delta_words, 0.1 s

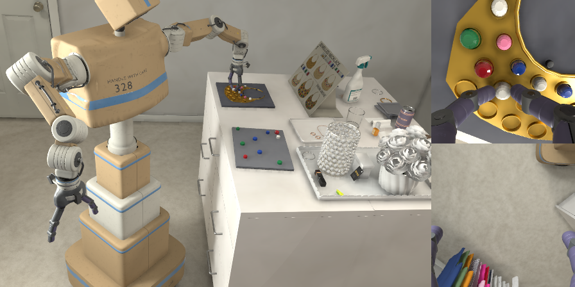R -324 894 854, 0 100 0, 62 0 79, 126, tips 0 -74 146, 0 74 147. L 199 1040 2092, 0 100 0, 60 0 -80, 15, tips 0 16 146, 0 -16 146. Base. Camera 1071, 5 56 83, 100 -9 0

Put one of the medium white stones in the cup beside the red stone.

R right 0 tipaway 0 L right 0 close 15t500498499i500502499 B500500500
